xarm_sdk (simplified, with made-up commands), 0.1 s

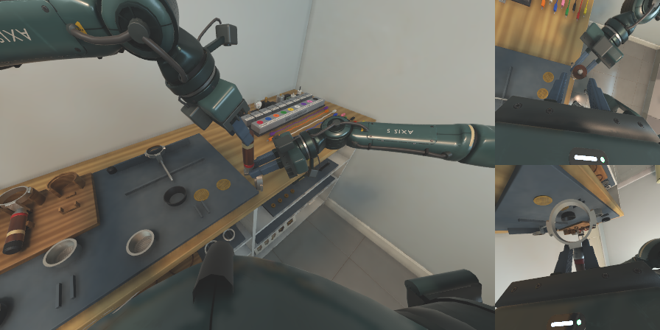R 402 -69 152, -1 90 -43, -100 -1 0, 20. L 392 -35 269, 25 -44 -86, -85 -53 3, 39. Base. Camera 111 -12 456, 71 -10 -70, -14 -99 0
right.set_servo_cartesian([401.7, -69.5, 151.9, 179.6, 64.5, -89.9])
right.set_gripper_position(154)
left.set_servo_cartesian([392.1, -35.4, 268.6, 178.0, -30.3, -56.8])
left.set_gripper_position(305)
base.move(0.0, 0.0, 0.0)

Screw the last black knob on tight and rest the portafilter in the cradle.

right.set_servo_cartesian([401.4, -69.0, 152.6, 179.6, 64.6, -89.9])
right.set_gripper_position(0)
left.set_servo_cartesian([388.9, 11.3, 259.8, 178.3, -28.5, -57.4])
base.move(0.0, 0.1, 0.0)
